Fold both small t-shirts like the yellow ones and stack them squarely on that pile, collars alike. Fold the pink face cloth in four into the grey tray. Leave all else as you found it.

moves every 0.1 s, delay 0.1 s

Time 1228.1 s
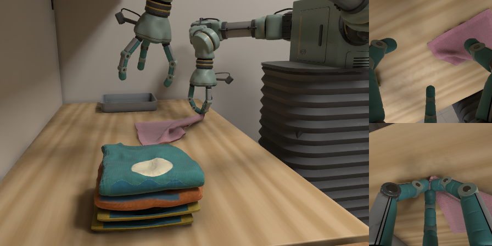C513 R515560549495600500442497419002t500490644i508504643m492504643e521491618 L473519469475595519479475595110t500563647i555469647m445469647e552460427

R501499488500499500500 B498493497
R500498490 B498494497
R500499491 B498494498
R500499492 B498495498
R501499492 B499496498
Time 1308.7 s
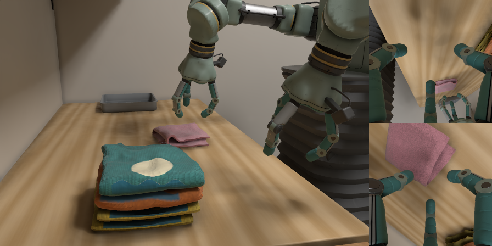C513 R503542469485595528524531408058t500463647i532519647m468519647e520475522 L544543397474592529423499436079t500548647i541476647m459476647e615478338

R501492505
R501495503498500500500
hold
R501499501
hold
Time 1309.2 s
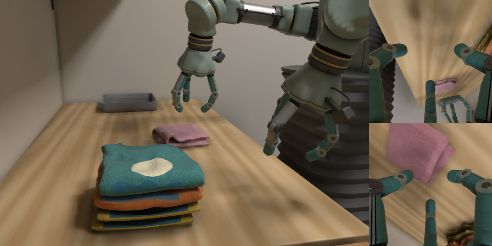C513 R503539471486596523525526407059t500462647i532519647m468519647e519474527 L544543397474592529423499436079t500548647i541476647m459476647e615478338

hold
hold
R501499499500497499500t500499500i501501500m499501500
R502499497499493498500t500498500i502501500m498501500
R502500494499491497500
R502500494498489497500t500498500i502501500m498501500e499513499
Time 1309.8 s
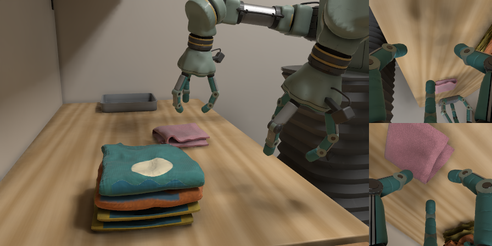C513 R503539470486597522529525408061t500461647i533519647m467519647e519475526 L544543397474592529423499436079t500548647i541476647m459476647e615478338

R502501493498489496500e499514498
R503502493498487496500t500498500i502501500m498501500e499516499
R502503493498486496500e499515498
R502504493498485496500t500497500i503501500m498501500e499517498
R502506492498484495500t500498500i502501500m498501500e499520496
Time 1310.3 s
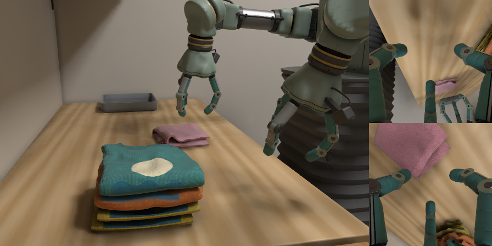C513 R503541466488598517547521414066t500459647i535521647m465521647e519480526 L544543397474592529423499436079t500548647i541476647m459476647e615478338

R502508492498483495500t500497500i503502500m497501500
R502510493497482495500i502501500m498501500
R502512494497482494500t500497500i503502500m497502500
R501513495497481494500i502501500
R501514495497481494500t500497500i503501500m497502500
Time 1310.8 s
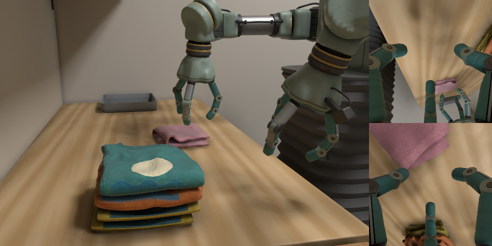C513 R504545462493599511568513428073t500455647i539522647m461522646e518488526 L544543397474592529423499436079t500548647i541476647m459476647e615478338

R501515496497481495500t500498500i502501500
R501515498497482495500t500498500i502501500m498501500
R500515499497483495500
R500516501498484496500
R500517501497485497500
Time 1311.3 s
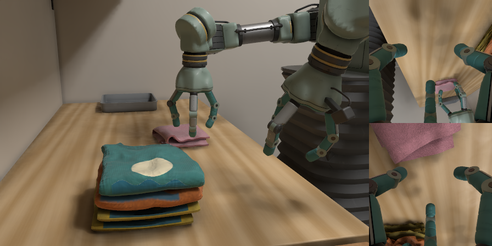C513 R504552461498600506586504449079t500452647i541523647m459524646e519498526 L544543397474592529423499436079t500548647i541476647m459476647e615478338

R500519501497486498500
R501521501497487499500
R500523501497488500500
R500522501497489500500e507529501
R500520501498490500500e508528500
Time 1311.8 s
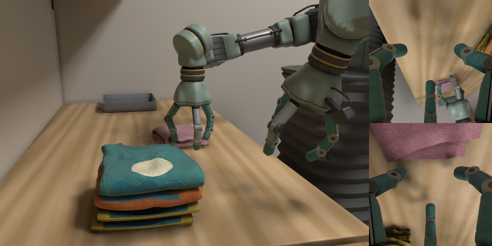C513 R504561460500600502594501467079t500452647i541524647m459524646e521508527 L544543397474592529423499436079t500548647i541476647m459476647e615478338

R500513501e506519499
R501506501499496500500e503509498
hold
R501499501
hold
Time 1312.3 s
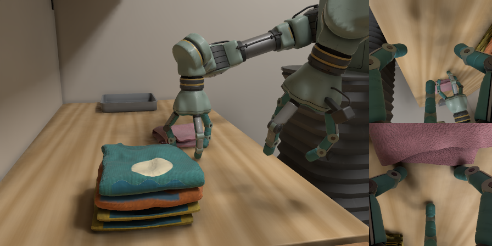C513 R504565460500600500597500474079t500452647i541524647m459524646e523515528 L544543397474592529423499436079t500548647i541476647m459476647e615478338

hold
R500499502
R500499504i500501500
R500499505
R500499506
R500499506i501500500
R499499506
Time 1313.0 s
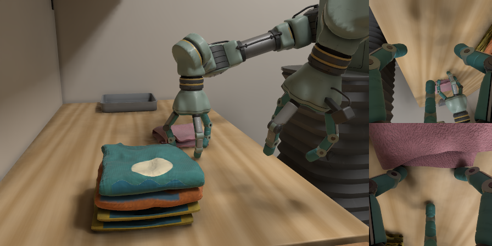C513 R503565462500600500597500474079t500452647i541524647m459524646e522515529 L544543397474592529423499436079t500548647i541476647m459476647e615478338

R499499506
R499499507i502500500
R499499508500501500500
R499499508
R499499508
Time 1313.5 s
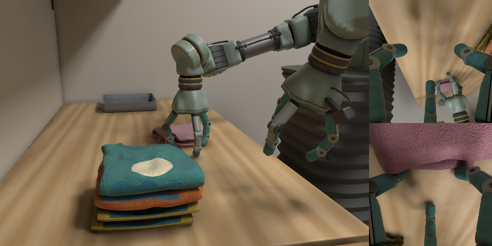C513 R503565464500600500596500474080t500452647i542524646m458524646e522515531 L544543397474592529423499436079t500548647i541476647m459476647e615478338

R499499509i501499500
R499499509
R499499509i499500500
R499499508i499500500
R499499508
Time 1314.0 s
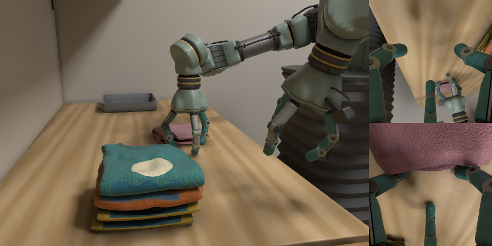C513 R502565467500600500596500473080t500452647i542524646m458524646e522515534 L544543397474592529423499436079t500548647i541476647m459476647e615478338

R499499507
R499499507
R499499506
R499499506
R500499505
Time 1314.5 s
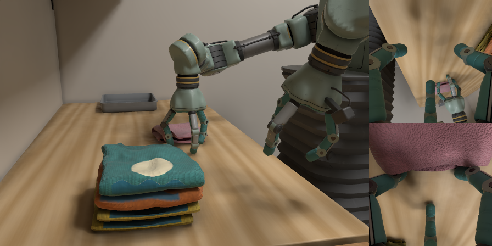C513 R501565470500600500596500473080t500452647i541524646m458524646e522515536 L544543397474592529423499436079t500548647i541476647m459476647e615478338

R500499505
hold
Rm501500501
Ri500500501
hold
Ri501500500
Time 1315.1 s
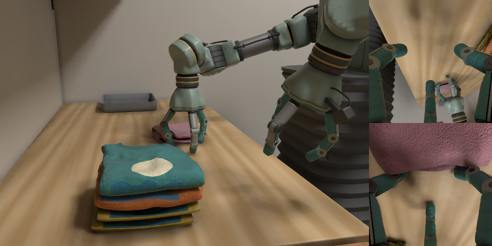C513 R501565471500600500596500473080t500452647i541524647m458524647e522515538 L544543397474592529423499436079t500548647i541476647m459476647e615478338

Ri500500499
R501498499
R502496496m501500500
R502494494
R503492493
R502490494
R502489497
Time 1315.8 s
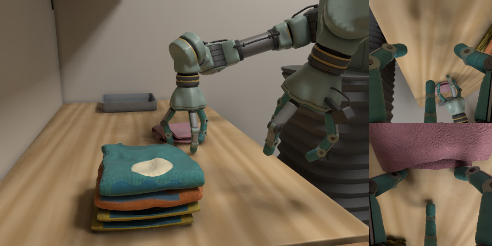C513 R501564469500600500596500473079t500452647i541524646m459524647e522514536 L544543397474592529423499436079t500548647i541476647m459476647e615478338

R501487500t500501500i499500501
R501484502
R500481503t500503500i497498500m503498499
R500479504t500507499i492495499m509494498
R500480505t500503499i497498499m503498499
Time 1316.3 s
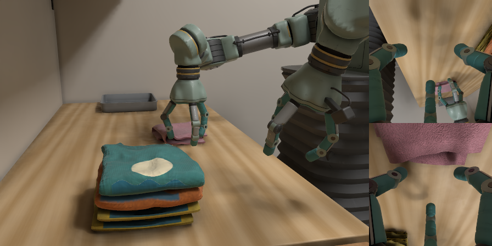C513 R501559468500600500596500473077t500453647i540524647m460524647e521510535 L544543397474592529423499436079t500548647i541476647m459476647e615478338

R499480506t500499500i501501500m499501500
R499483507i503502501m496502501
R498486508
R498489510t500500501m499500500
R498490512e500498509
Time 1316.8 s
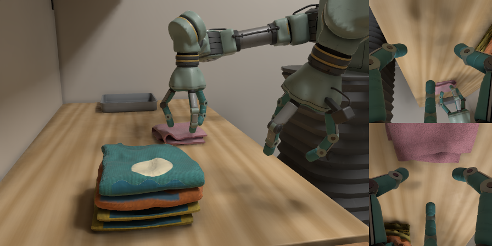C513 R501552470500600500596500473074t500455646i539523647m461522647e519504538 L544543397474592529423499436079t500548647i541476647m459476647e615478338

R497491515t500501500i499499500m501500500
R497492516
R497493518
R497493518
R497494518
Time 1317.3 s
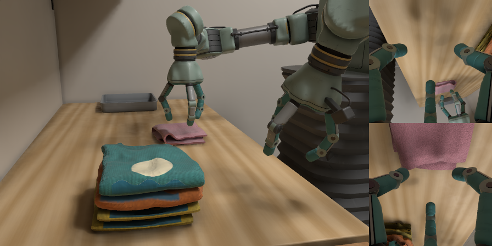C513 R499548476500600500596500473073t500456647i539522647m462522647e519502542 L544543397474592529423499436079t500548647i541476647m459476647e615478338

R497495517
R497496517t500501500i499500500m501499500
R497497516
R497498516
R497498515
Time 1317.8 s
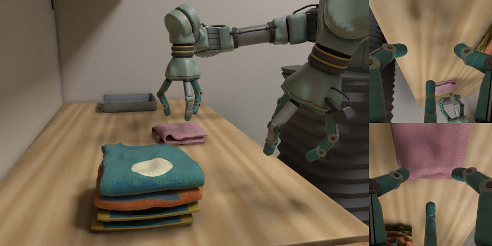C513 R498547483500600500596500473071t500456647i538522647m462522647e520501549 L544543397474592529423499436079t500548647i541476647m459476647e615478338

R498499513
hold
R500499504
hold
hold
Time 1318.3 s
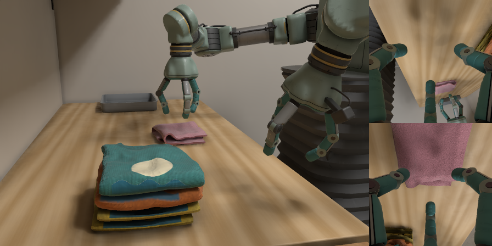C513 R497547487500600500596500473071t500457647i538522647m463522647e521501552 L544543397474592529423499436079t500548647i541476647m459476647e615478338

hold
R501499499500503501500t500501500i499499500m501499500
R502499496501506502500
R503499494501509502500t500505499i493496499m506496499
R503499493502510502500t500502500i498499500m502499500
R503500493502512501500t500506499i493496498m507496499
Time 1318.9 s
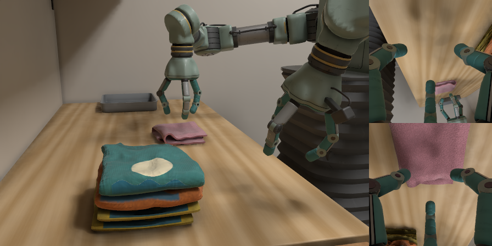C513 R497547486499600501594502467064t500459646i535520647m466520646e520500551 L544543397474592529423499436079t500548647i541476647m459476647e615478338

R503501492502513501500t500500501i500499500m501500500
R503501492501514502500i501500500m499501500e498499487
R504502491502515502500t500500501i502501501m498501501
R504502491502516503500t500501500
R503503491502518502500t500502499i499500500m501500500
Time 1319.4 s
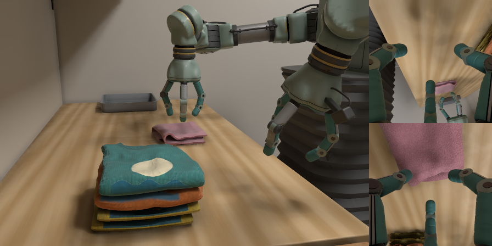C513 R498548482497600505586505449062t500461647i534519647m466519647e519498547 L544543397474592529423499436079t500548647i541476647m459476647e615478338

R503504492503518503500t500505499i494497499m506497499
R503506492503519502500t500502500i497499500m502499500
R503507493503519503500t500506499i494496499m507496499
R503507493502520503500t500500501i500500501m500500501
R502507495502519503500t500501500
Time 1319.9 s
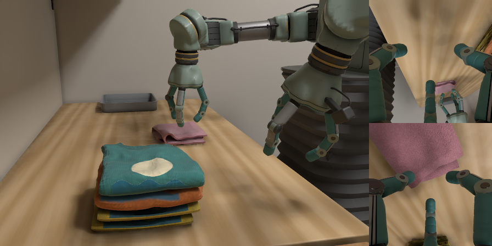C513 R499551478495599510569511428051t500466646i529517646m471517646e518495541 L544543397474592529423499436079t500548647i541476647m459476647e615478338

R502507495502519502500i499500500m500499500
R501507497503518502500i499500500m500500499
R502507497502517502500t500501500i499499500m502499500
R502508498502515503500m501500500
R501509499501514503500i499499500
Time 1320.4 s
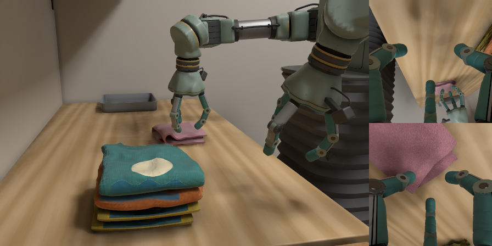C513 R499554476496599515547515413051t500466647i529517647m471517647e518493536 L544543397474592529423499436079t500548647i541476647m459476647e615478338

R501510500501513503500t500501500
R501510500501512503500m501499500e501509494
R502510500501511502500t500501500e501509494
R501509500501509502500
R501506500
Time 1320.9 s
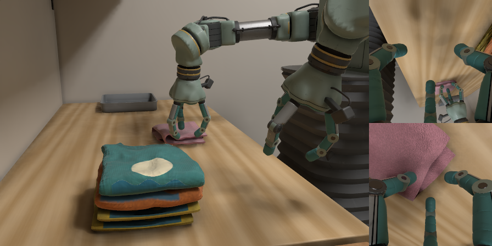C513 R500559476495598518529518406048t500468647i528516647m472516647e518495534 L544543397474592529423499436079t500548647i541476647m459476647e615478338

R501503501500503501500
R501500501
hold
hold
R500501501
R500503502
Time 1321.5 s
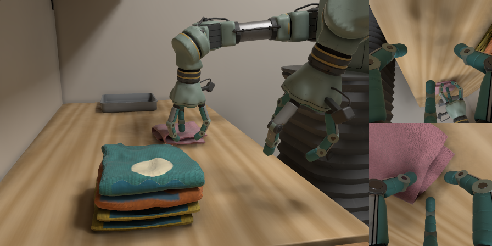C513 R499560476494598518525519405048t500468647i528516647m473516647e518496533 L544543397474592529423499436079t500548647i541476647m459476647e615478338

R499506502
R499507503
R499508503500501500500
R499506502
R500504502
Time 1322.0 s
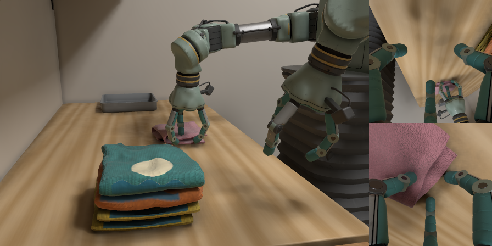C513 R499563476495598518525519405048t500468647i528516647m473516647e518498534 L544543397474592529423499436079t500548647i541476647m459476647e615478338

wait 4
R501500501
hold
R501501501
hold
hold
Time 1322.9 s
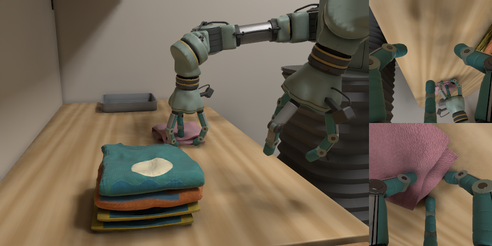C513 R499564476495598518525519405048t500468646i528516647m473516647e519499534 L544543397474592529423499436079t500548647i541476647m459476647e615478338

R500501502t500502500i498499500m502499500
R500501503501500500500t500509497i489494496m511494496
R500500504502500500500t500518494i478487490m522488490
R500500504503500500500t500524490i471484484m528484484
R500499503503500501500t500519492i478487487m522487487
R500500504503500501500t500512496i487493494m512493494
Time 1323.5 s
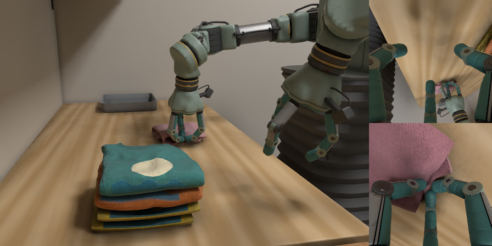C513 R498565477495598521525522406001t500488640i506503636m494504637e519499533 L544543397474592529423499436079t500548647i541476647m459476647e615478338

R500500504503500501500t500507498i493497499m508495498
R500500505504500501500
R500501504504500501500t500508498i493498499m508495498
R500501504505500502500t500506500i495499500m506496499
R500501504505500502500i496499501m505498500
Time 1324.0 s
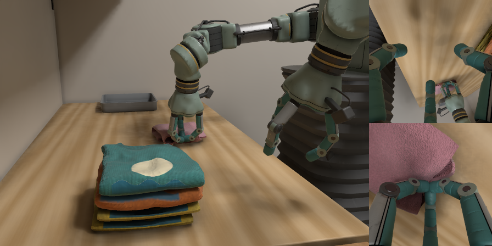C513 R498566479494596526524527407000t500491641i506502640m494503641e519498531 L544543397474592529423499436079t500548647i541476647m459476647e615478338

R500500504506500502500t500501501i499501502m501499501
R499500505507500502500t500498502i503503504m497502503
R499501505508500502500t500494503i507505504m493504504
R500501504508500502500t500495503i506504504m494503504
Rt500502500i499500500m501499500
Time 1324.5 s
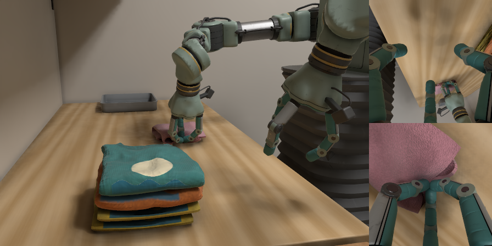C513 R498565480491593536524538410003t500488645i507504643m493505643e519495526 L544543397474592529423499436079t500548647i541476647m459476647e615478338

R501501503503500501500t500510496i491495495m509494495
Rt500515492i485492490m515490490
Rt500515491i483491488m517490488
Rt500516490i480489485m520489485
Rt500517490i479489484m520489484
R501501502
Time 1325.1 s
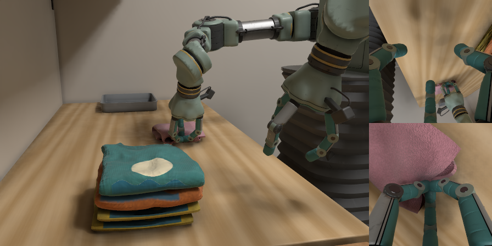C513 R498565480490591539523540411000t500493644i506502642m495502642e519495524 L544543397474592529423499436079t500548647i541476647m459476647e615478338

Rt500517489
hold
hold
R501502502
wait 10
R501499501500500500500
R501500501501500500500
R501499502
R501499502502500500500
